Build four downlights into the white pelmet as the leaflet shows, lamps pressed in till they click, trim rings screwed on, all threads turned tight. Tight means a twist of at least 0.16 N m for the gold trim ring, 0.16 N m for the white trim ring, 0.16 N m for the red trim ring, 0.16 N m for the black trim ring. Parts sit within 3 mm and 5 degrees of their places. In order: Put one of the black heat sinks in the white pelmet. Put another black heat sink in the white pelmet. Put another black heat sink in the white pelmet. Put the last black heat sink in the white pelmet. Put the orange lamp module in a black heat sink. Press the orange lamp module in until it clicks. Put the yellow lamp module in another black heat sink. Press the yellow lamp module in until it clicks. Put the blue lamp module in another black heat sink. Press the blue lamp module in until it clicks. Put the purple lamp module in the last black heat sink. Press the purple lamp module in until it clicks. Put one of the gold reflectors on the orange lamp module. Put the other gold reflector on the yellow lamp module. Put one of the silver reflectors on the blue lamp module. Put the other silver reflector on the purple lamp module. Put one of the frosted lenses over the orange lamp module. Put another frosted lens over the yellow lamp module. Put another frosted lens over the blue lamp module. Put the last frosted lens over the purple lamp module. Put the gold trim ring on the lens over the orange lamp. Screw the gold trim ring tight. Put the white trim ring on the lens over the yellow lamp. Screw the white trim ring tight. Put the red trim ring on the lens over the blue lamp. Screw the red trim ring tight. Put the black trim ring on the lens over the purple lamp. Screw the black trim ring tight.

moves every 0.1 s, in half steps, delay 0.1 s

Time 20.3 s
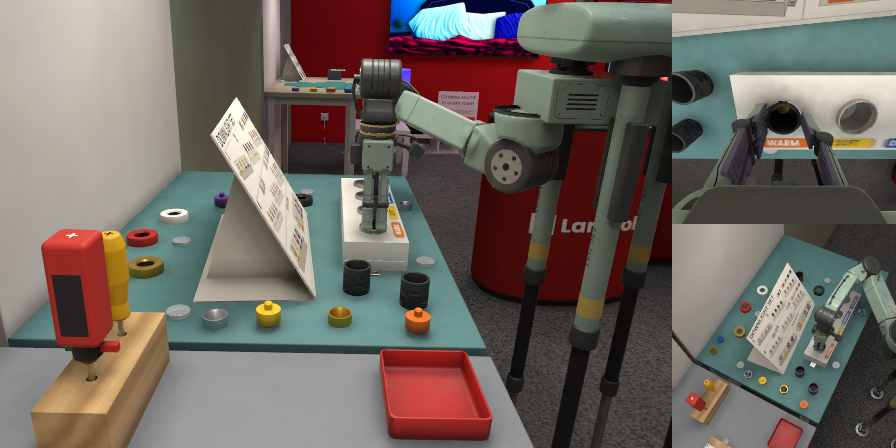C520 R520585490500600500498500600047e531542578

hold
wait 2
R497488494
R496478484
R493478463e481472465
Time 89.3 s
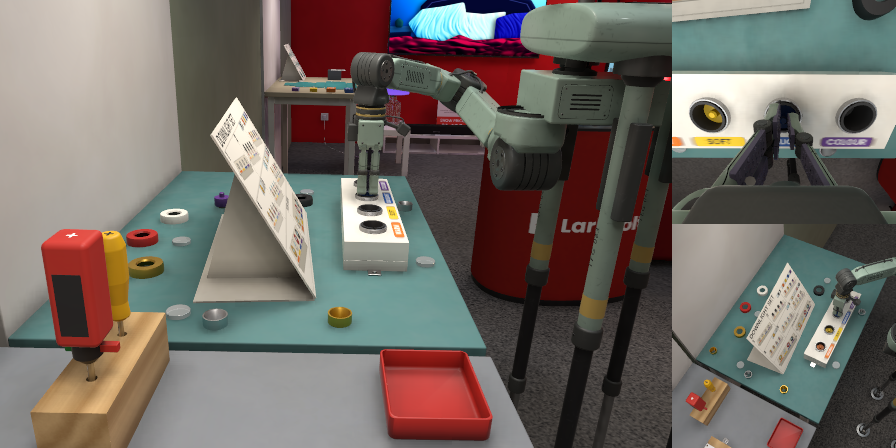C520 R519585540500600500498500600009e580540605

hold
hold
hold
R500496494497500500507e506494500
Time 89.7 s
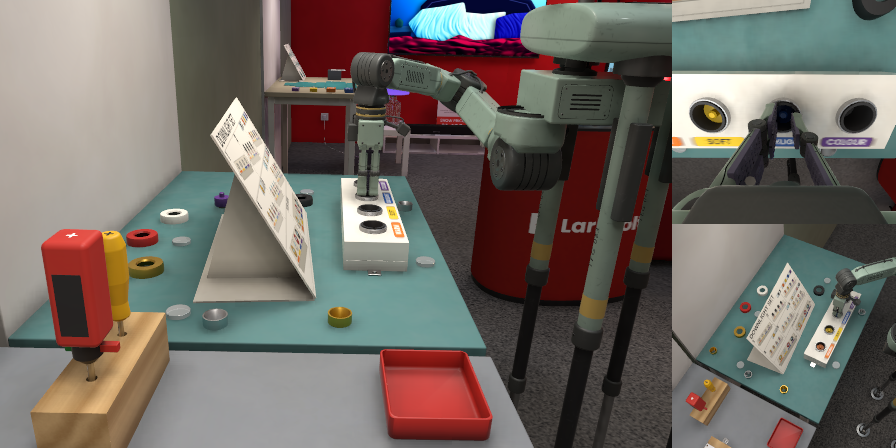C520 R519585540500600500498500600018e580540605

R499492487492500500500
R499492482489500500506
R499500479489500500500
R501510483492500500500
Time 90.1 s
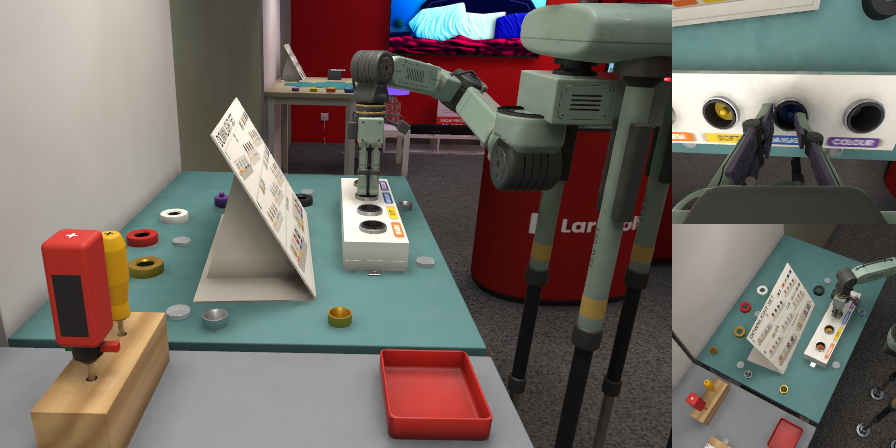C520 R519583538500600494498506600027e580540605

R500518492494500500500
R500520497
R500518500
R500514500
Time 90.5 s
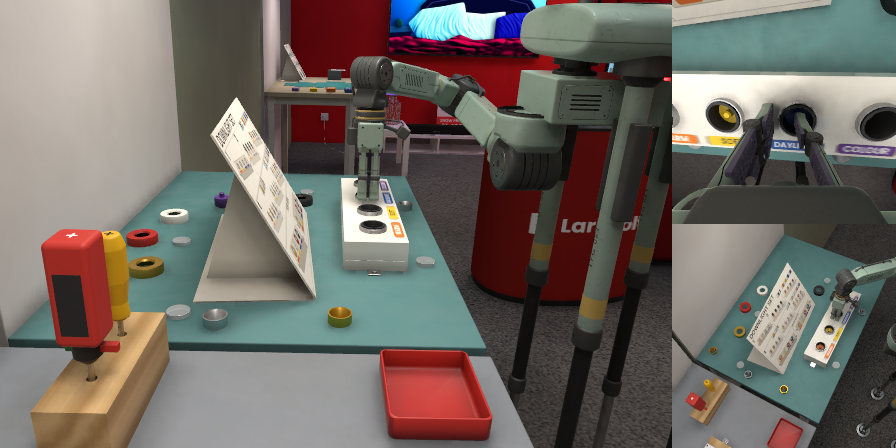C520 R519586536500600491498509600027e580544606

R500518500
hold
R500518497
hold
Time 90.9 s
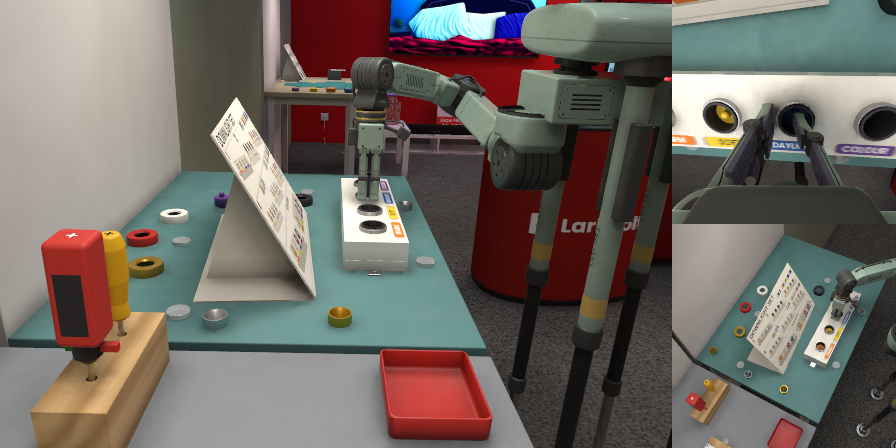C520 R519587536500600492498508600027e580544606

hold
R500498497
R496480498
R478464515
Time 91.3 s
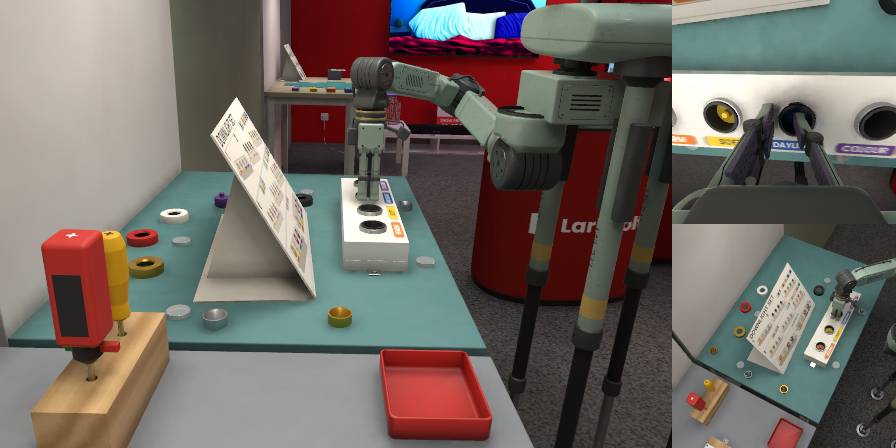C520 R519586536500600492498508600027e579543606

R459458535501498501500e490480493
R439466554506496500500
R424476565506496500500
R415480570506496500500
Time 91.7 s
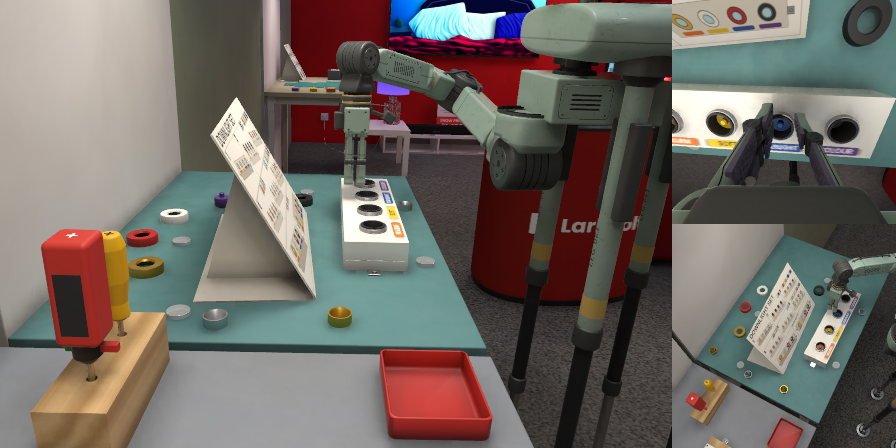C520 R510579544500600494496506600027e577541605

R414482572506496500500e459492486
R411484566507496502500e455486481
R407488559507496502500e447490478
R401494549507494502500e437494474
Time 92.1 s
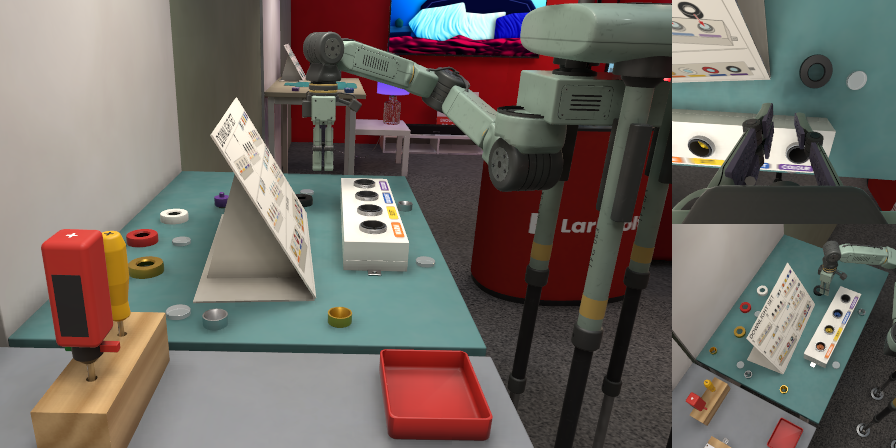C520 R492575558501600496493504600027e569540602

R394500541506494503500e428494466
R391508527506494503500
R392512513
R390518499503496503500
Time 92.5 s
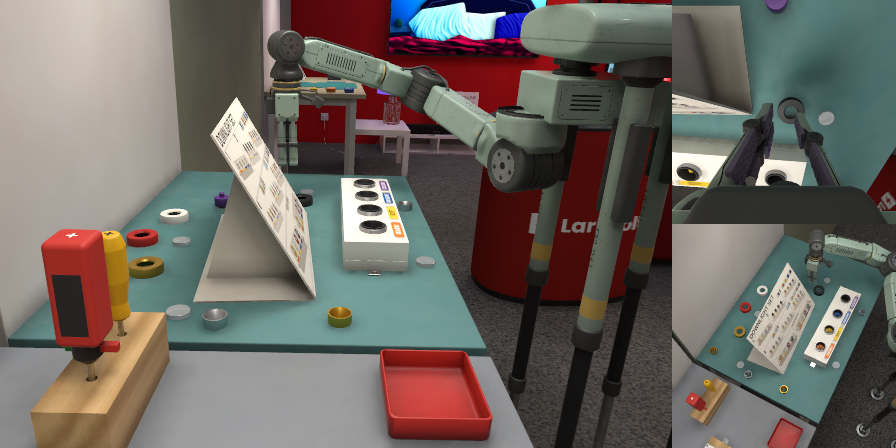C520 R470576565501600499489501599027e554539595

R390522490503496503500e415508437
R392524480503494503500e414506427
R395524472e417508419
R412520467500496503500e429510424
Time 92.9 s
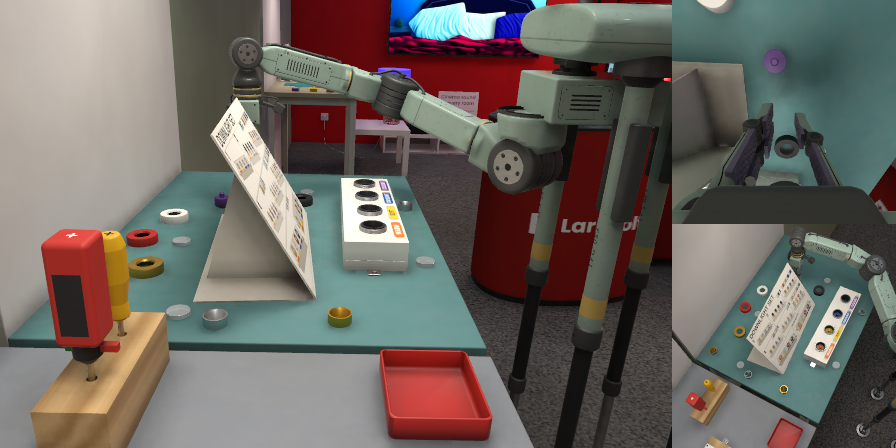C520 R448580563501600499486501599027e536541582

R437516471
R461508479503498503500
R478506488503498503500
R490502495
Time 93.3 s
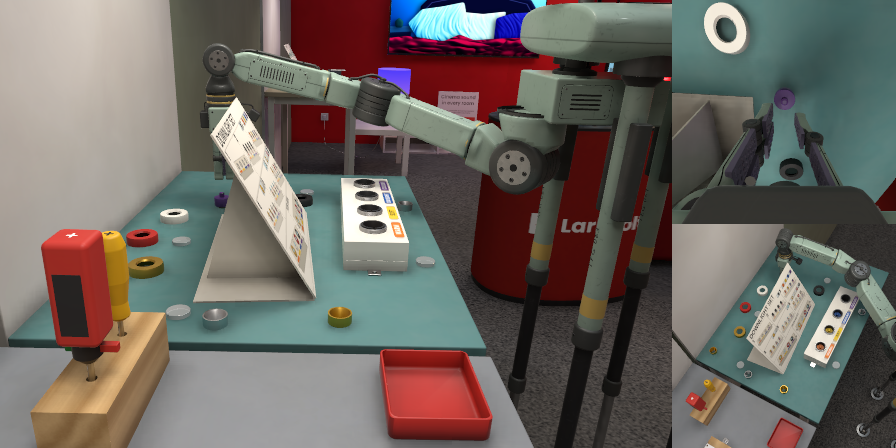C520 R436583558501600500484500599027e524543568

R497500497
hold
hold
hold
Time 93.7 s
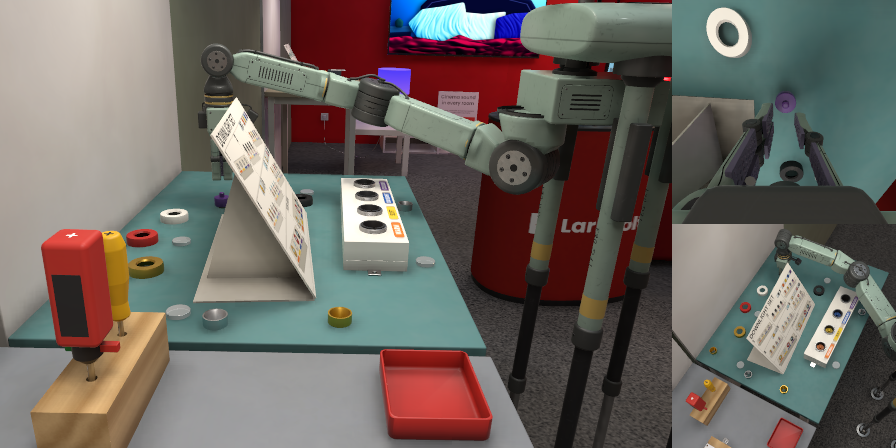C520 R436583557500600500484500599027e523543567

R496520501
R491540503
R491550503
R496544501
R500528500
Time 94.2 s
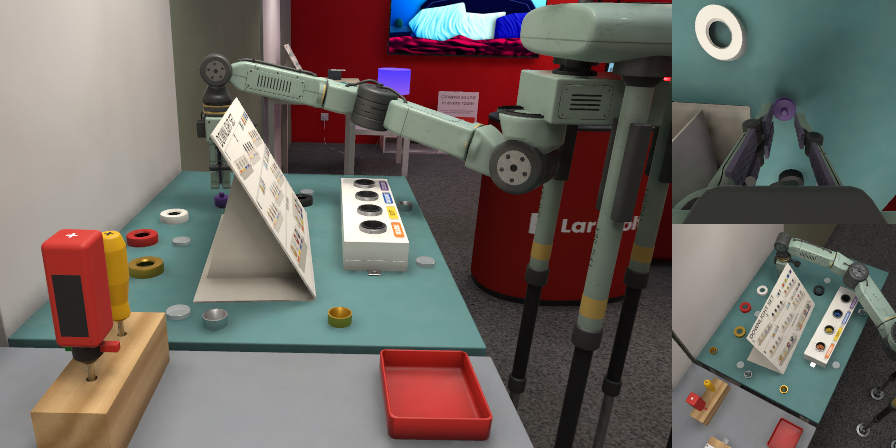C520 R435590558500600500484500599027e522547568

R500516500
hold
hold
R500500500500500500480
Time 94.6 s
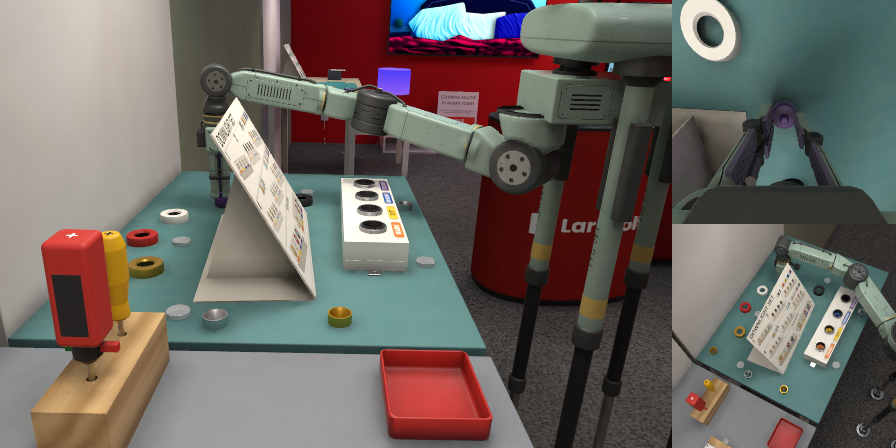C520 R434594558500600500484500599027e523549569

hold
hold
hold
hold
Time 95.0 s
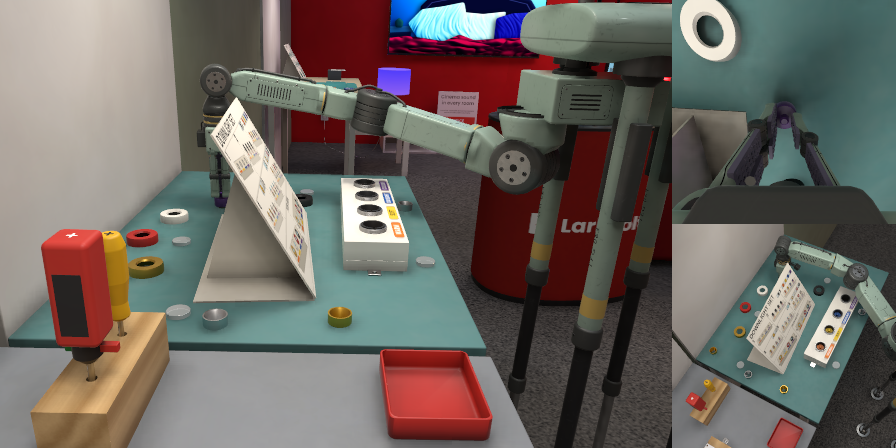C520 R434594558500600500484500599015e523549569

hold
hold
R500500500500500500496
hold
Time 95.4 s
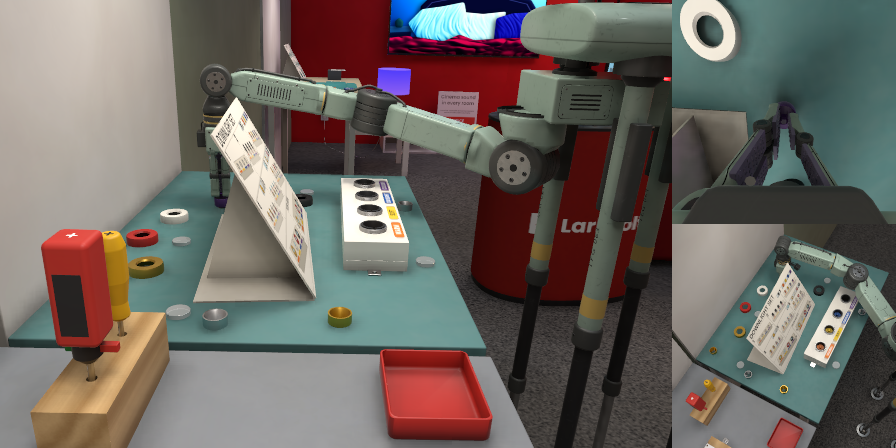C520 R434594558500600500484500599010e523549569

hold
R500500500500500500504
hold
hold
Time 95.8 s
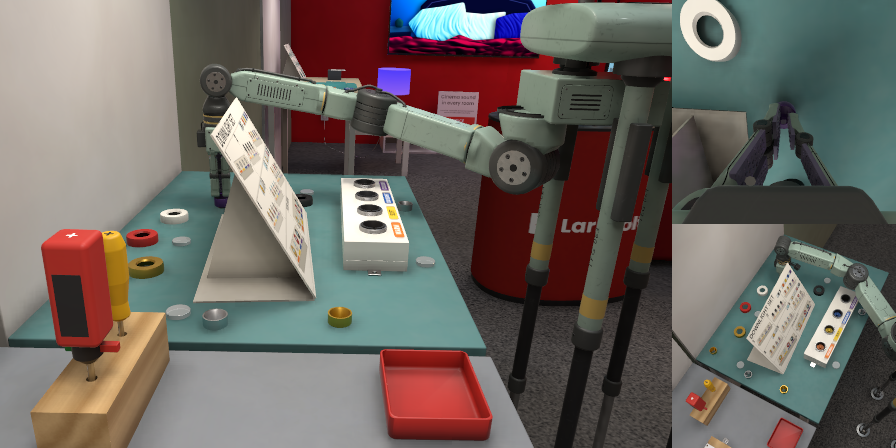C520 R434594558500600500484500599009e523549569

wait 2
R503482503
R507464507e504476499
R523452522500502500500
R543452534500504500500
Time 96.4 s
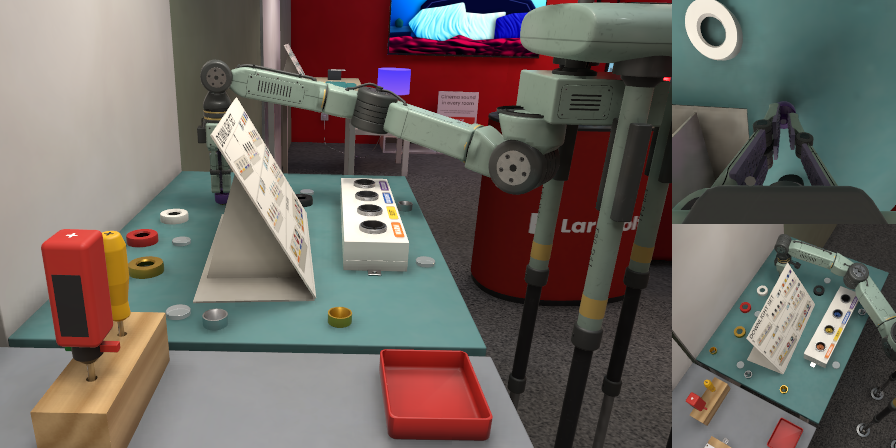C520 R435590558500600500484500599009e523547569

R569452539500504500500
R588456533499504499500e574476574
R602458525499506499500e591476577
R606464517499506499500e591480568
